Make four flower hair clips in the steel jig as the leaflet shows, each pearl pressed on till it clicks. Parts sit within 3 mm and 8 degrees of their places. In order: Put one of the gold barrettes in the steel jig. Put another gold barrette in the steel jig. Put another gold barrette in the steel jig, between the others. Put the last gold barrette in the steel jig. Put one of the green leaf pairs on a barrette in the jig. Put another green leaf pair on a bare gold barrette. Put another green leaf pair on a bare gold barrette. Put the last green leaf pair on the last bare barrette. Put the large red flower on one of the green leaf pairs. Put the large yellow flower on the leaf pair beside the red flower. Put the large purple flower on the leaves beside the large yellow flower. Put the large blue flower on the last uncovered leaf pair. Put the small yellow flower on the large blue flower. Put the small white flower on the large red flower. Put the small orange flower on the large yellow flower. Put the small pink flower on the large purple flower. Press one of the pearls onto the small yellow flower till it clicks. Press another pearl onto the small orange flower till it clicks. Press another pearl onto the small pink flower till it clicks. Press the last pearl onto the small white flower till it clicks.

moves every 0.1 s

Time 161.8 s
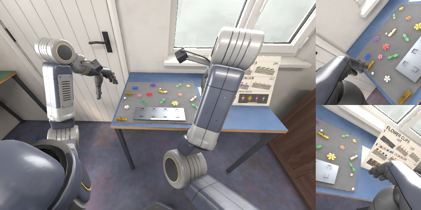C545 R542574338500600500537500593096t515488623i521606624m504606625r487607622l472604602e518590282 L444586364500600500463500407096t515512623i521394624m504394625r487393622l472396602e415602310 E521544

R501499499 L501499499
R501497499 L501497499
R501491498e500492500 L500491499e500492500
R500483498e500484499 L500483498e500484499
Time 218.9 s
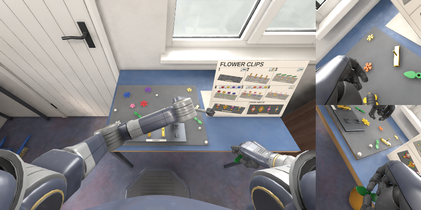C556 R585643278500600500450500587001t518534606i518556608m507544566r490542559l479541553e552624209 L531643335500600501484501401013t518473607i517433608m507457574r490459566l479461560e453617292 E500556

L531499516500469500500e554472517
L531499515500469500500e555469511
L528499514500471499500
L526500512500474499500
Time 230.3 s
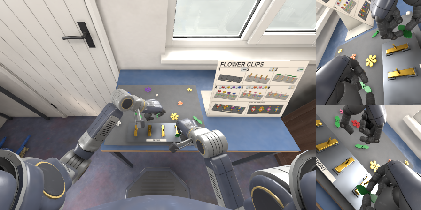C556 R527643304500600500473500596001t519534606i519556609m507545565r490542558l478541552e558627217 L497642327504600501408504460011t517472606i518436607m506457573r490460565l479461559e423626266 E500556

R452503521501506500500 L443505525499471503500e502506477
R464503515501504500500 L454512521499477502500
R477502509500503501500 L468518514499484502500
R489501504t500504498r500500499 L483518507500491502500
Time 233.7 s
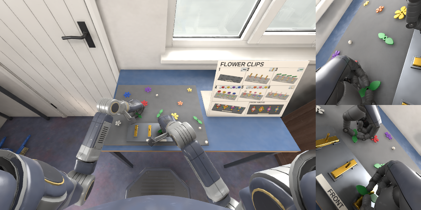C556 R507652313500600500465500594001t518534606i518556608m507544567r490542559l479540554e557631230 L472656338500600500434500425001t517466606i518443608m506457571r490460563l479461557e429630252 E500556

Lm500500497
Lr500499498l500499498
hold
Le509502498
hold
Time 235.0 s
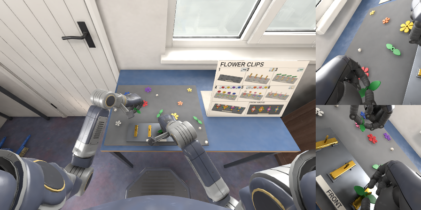C556 R507649313500600500465500594012t518527607i518564608m507544569r490542561l478540555e557631231 L472643338500600500434500425001t517466606i518443608m506457568r490459560l479460554e427629259 E500556

R506483501500504500500m499499505l501499503 L500499490
R515485504500511500500r500500502l500500502 L500500484
R525490508500518500500r500500502 L500499481500497500500
R535496511500525500500l500500502 L500500480500493501500
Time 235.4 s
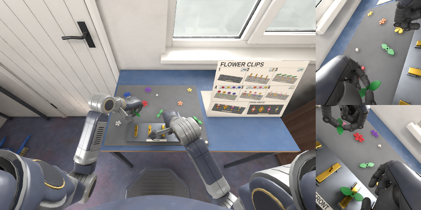C556 R513643315500600500480500598011t517528606i517566608m506543574r490542564l478539558e556632234 L472642332500600500436500423001t517466606i518443608m506457568r490459560l479460554e433631252 E500556

R542499513500530500500 L501500479500484501500
R543500513500531500500r500499501 L501500479500473500500
R543500513500531500500 L500499480500466500500
R544499514500531499500r500499501 L500500480500463501500e559485454
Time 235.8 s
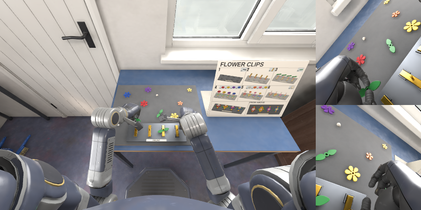C556 R532643322499600500527500596011t517528606i517566608m506543574r490541565l478539560e555632236 L472642323501600500468500405001t517466606i518443608m506457568r490459560l479460554e455631234 E500556

R543500514500531499500r500499501 L500502479500462501500i501504498m500499499r499499499e547481457
R542502514500531499500 L500503480500462501500t500497499m500499498l500500499e519486467
R537507512500527499500 L499503483500468501500i501505497m500499498r500499498l500499498e499493480
R528515509500521500500 L499502489501478501500t500496498m500500497r500499498e495497490
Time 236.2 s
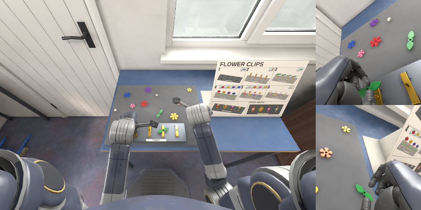C556 R549643327500600500564500577011t517528606i517566608m506543574r490540566l478539560e553633243 L472643316500600500517500401001t517466606i519444608m506456567r490459560l479460554e466625220 E500556

R517519505500513500500 L500502494501487500500m500500497r500499498l500499498e496500497
R507516502501505499500 L500501497500495500500t500497498r500499498e497501500
R502510500 Lt500498499i500503498m500499500r500500499e499501501
R500504499500500500500 L500500499m500500502r500500501l501501501
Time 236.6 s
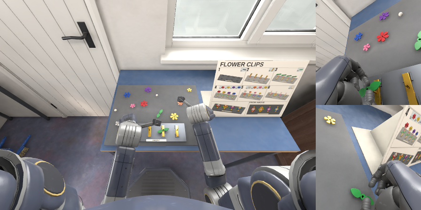C556 R555651329500600500576500566011t517528606i517566608m506543574r490540566l478539560e553633242 L472644314500600500533500406001t517466607i519444608m506456564r490457557l478459552e466625218 E500556

L500500499m500501503r500501502l501501502
Lm500501503r500501502
hold
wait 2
R499499499 L499500499
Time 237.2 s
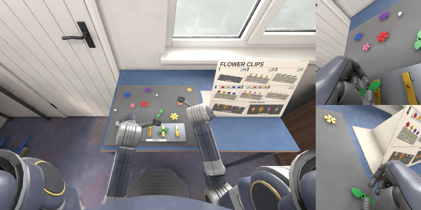C556 R555651329500600500576500566011t517528606i517566608m506543574r490540566l478539560e553633242 L472644314500600500533500406001t517466607i518444608m506456567r490459559l479460554e466625219 E500556

hold
R499499499
hold
hold
R499504499 L500502499500496500500
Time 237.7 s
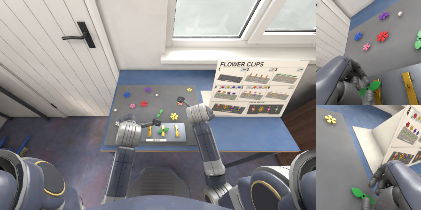C556 R555651329500600500575500566011t517528606i517566608m506543574r490540566l478539560e553633242 L471644314500600500533500406001t517466607i518444608m506456567r490459559l479460554e466625218 E500556

R499509499 L501504499500492500500
R500510499 L501505498e499501500
R500508499t500504500i500496500 L500505498e494501499
R500505499t500505500i501495500 L499507499e496500497
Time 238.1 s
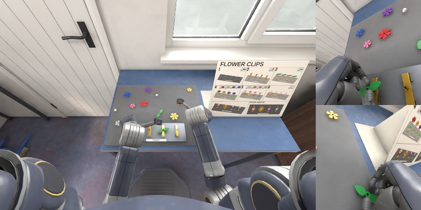C556 R555655329500600500575500566010t517529606i517565608m506543574r490540566l478539560e553633240 L472646313500600500540500408001t517466607i518444608m506456567r490459559l479460554e465625218 E500556

R500502499 L499509499
R500501499i501495500 L500509499
Ri500495500 L500509499
Rt500501500i500495500 L500506499
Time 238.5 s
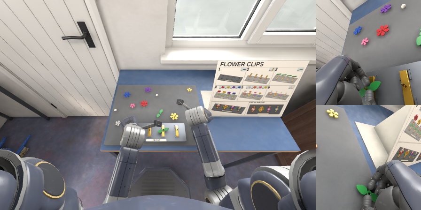C556 R555656329500600500575500566002t517533606i518559608m506543574r490540566l478539560e553633240 L472650313500600500540500408001t517466607i518444608m506456567r490459559l479460554e465624216 E500556

Rt500502500i500495500 L500504499
Rt500503500i501495500
Rt500499500i500499499
Rt501502498i501497497m500501499r500500498l501500498
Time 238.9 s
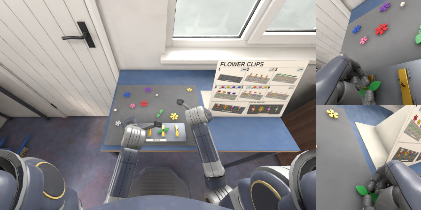C556 R555656329500600500575500566001t517534607i519556609m506543574r490540566l478539560e553633240 L472652313500600500540500408001t517466607i518444608m506456567r490459559l479460554e465624216 E500556

Rt501503498i501496497m500500497r500500497
Rt501505498l501500497
Rt500503499m500500497r500500497l501500497
R500498500t500502499i500497499m500500497r500500497 Lt500499499i500502499r500500501l500500501
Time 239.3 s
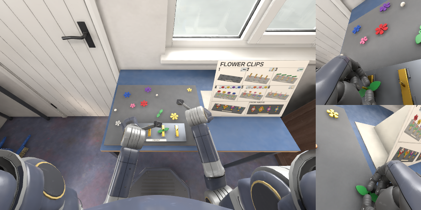C556 R555656329500600500575500566001t518534606i519556608m506543571r490540563l479539557e553633240 L472652313500600500540500408001t517466607i518444608m506456567r490459559l479460554e465624216 E500556

R500492500m500500497l500501498 Li500501500
R500485499m500501498r500501498 Lt500501500i500499500r500500499l500500499
R499478499 Lt500503501i500498500r500500499l500500499
R498473499 L500499499t500504500i500496499
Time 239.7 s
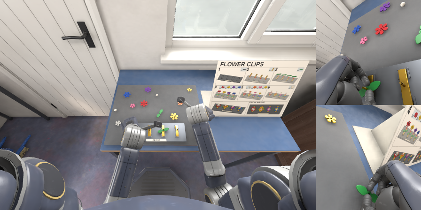C556 R555650329500600500576500566001t518534606i519556608m506544568r490541560l479540555e553633243 L472652313500600500540500408003t517467606i518443608m506456567r490459559l479460553e465624216 E500556

R495476497500495500500 L500495499t500506500i499492500m500500501r500500501l500500501
R490482494500489500500 L499490499t500504500i499493500m500500502r500500503l501501502
R482491489500480500500 L499485499t500502500m500500505r500500504l501502503
R475497485500472500500 L498482500500501500500m500500505l501502503
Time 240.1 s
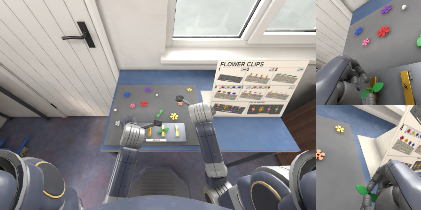C556 R552642328500600500567500574001t518534606i519556608m506544568r490541560l479540555e553633242 L472649313500600500540500408011t517472607i518435608m506456569r490459561l479460555e465625218 E500556

R471499484500468499500 L493484505500508500500m500500504
R470500484500467500500 L488488510500514500500r500500502l500500502
R470501484500466500500 L486493511500515500500m500500501
R471501484500466500500r500501500 L488497509500513500500m500500501r500500502
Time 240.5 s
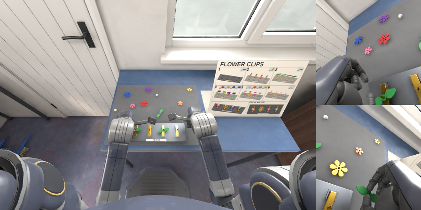C556 R537642320501600500517500599001t518534606i519556608m506544568r490541560l479540555e554631231 L467642317500600500523500403012t517472606i517434608m506456573r490459564l479462558e461628224 E500556

R471502484500468501500t500503499 L493499504500507500500l500500501
R473503485500470501500i501496498m500500499r500501499l500501499 Lr500501501
R480503488500477500500 Ll500499501
R488502492500485500500t500503498
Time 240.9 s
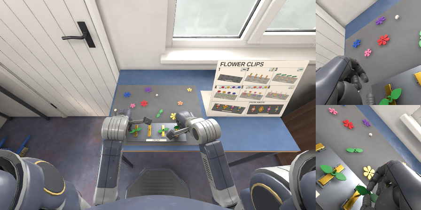C556 R526644314501600500473500596001t518534606i519556608m506544567r490542559l478541554e555630225 L466642318500600500517500402012t517472606i517434608m506456574r490460566l479461559e460629225 E500556

R494501496500493500500i500497498m500500499r500500499l500500499 L500500500
R498500498500498500500t500502499
Rm500500501r500500501l501500500
R500500500500500501500l501500501
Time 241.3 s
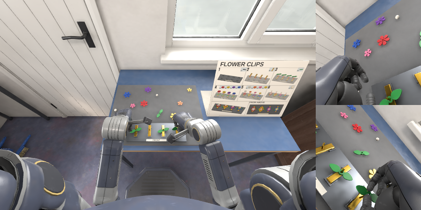C556 R524644313501600500467500594001t518534606i518556608m506544566r490542559l478541553e555630225 L466642319500600500517500402012t517472606i517434608m506456574r490460566l479461559e460629225 E500556

hold
hold
R500502499500501500500
R500504499500502500500
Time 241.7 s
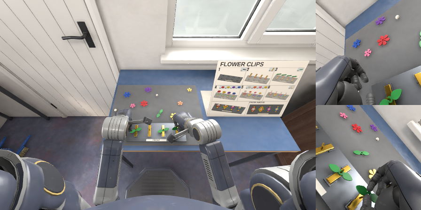C556 R524645314500600500467500594001t518534606i518556608m506544567r490542560l479541554e555630225 L466642319500600500517500402012t517472606i517434608m506456574r490460566l479461559e460629225 E500556

R500505498
R500506498
R500507499
R500509500
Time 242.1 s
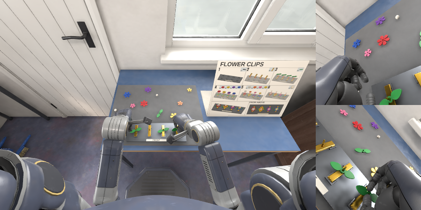C556 R524647313500600500468500595001t518534606i518556608m506544567r490542560l479541554e555629223 L466642319500600500517500402012t517472606i517434608m506456574r490460566l479461559e460629225 E500556

R500509500
R500509499
R500506499
R500503499
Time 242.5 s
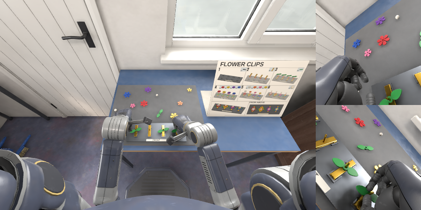C556 R524651313500600500468500595001t518534606i518556608m506544567r490542560l479541554e555629221 L466642319500600500517500402012t517472606i517434608m506456574r490460566l479461559e460629225 E500556

hold
R500501499
hold
hold
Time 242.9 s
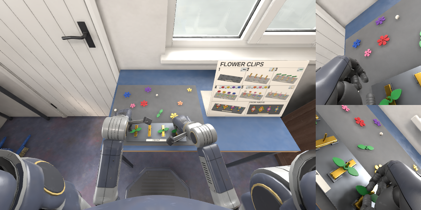C556 R524652313500600500468500595001t518534606i518556608m506544567r490542560l479541554e555628220 L466642319500600500517500402012t517472606i517434608m506456574r490460566l479461559e460629225 E500556

hold
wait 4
Rt500501499i500499499 L504499509500505500500t499508500i499492500
Rt501500500i500499500 L507499520501510499500t498510501i498489499
R500500500t500498500i500502500 L509500529500514499500i499490499
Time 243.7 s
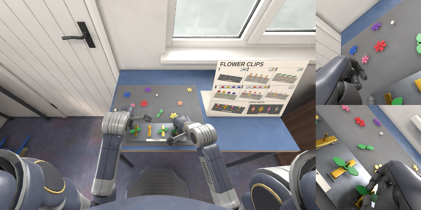C556 R524652313500600500468500595001t518534606i518557608m506544567r490542560l479541554e555628220 L468642325500600500507500400024t516480607i516426608m506456574r490460566l479461559e455631232 E500556

R500500500t500496501i500503500 L511500533500517500500t499505500
Rt500495501i500504500 L511501535500518501500
R500496499t500494500i499508500m500500502r500500501l500499501 L515501543500522500500e453489560
R500492499t500498500m500499503r500500502l500499502 L519502553500526499500
